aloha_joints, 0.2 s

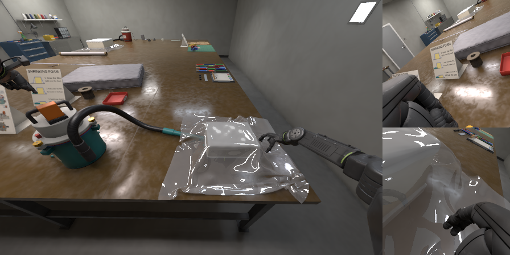R joints 73 55 -96 54 119 -33 -12, 633 -417 21, 0 27 -96, 100 0 0, 72, tips 13 -3 104, 20 81 105, 5 81 105, -9 34 56, -18 33 50. L joints 108 66 -86 60 61 -67 46, 603 609 361, 29 3 -96, -63 -75 -21, 0, tips 17 -37 68, 15 -37 104, 5 -36 62, -8 -34 55, -19 -32 50. Torso joints 754. Base. Head 0 40. Camera 140 1 574, 76 0 -65, 0 -100 0
[1.892, 1.159, -1.503, 1.051, 1.058, -1.175, 0.807, 0.00, 0.017, -0.037, 0.068, 0.015, -0.037, 0.104, 0.005, -0.036, 0.062, -0.008, -0.034, 0.055, -0.019, -0.032, 0.050, 1.282, 0.957, -1.678, 0.944, 2.073, -0.571, -0.214, 0.89, 0.013, -0.003, 0.104, 0.020, 0.081, 0.105, 0.005, 0.081, 0.105, -0.009, 0.034, 0.056, -0.018, 0.033, 0.050, 0.754, 0.000, 0.000, 0.000, 0.000, 0.701]

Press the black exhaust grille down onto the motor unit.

[1.828, 1.107, -1.498, 0.914, 1.061, -1.120, 0.880, 0.00, 0.017, -0.037, 0.068, 0.015, -0.039, 0.104, 0.005, -0.037, 0.062, -0.008, -0.034, 0.056, -0.019, -0.032, 0.050, 1.282, 0.960, -1.679, 0.949, 2.072, -0.570, -0.213, 0.89, 0.013, -0.003, 0.104, 0.020, 0.081, 0.105, 0.005, 0.081, 0.105, -0.009, 0.034, 0.055, -0.018, 0.032, 0.049, 0.754, 0.000, 0.000, 0.000, 0.000, 0.701]
